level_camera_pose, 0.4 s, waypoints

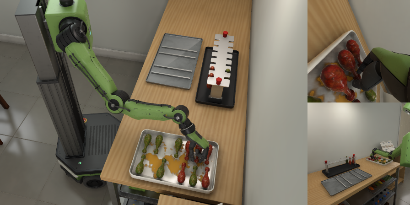R 177 1181 725, -14 85 -52, 97 1 -25, 7, tips 15 30 125, 16 61 125, 6 44 73, -10 40 65. Base. Camera 1200, -1 74 67, 100 1 0
R544795431486585448597501475007t500500500i500500500m500500500r500500500 B500500500

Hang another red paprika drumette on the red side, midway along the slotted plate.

R545789432486584448597501474000t500504499i500496499m500500497r500500497
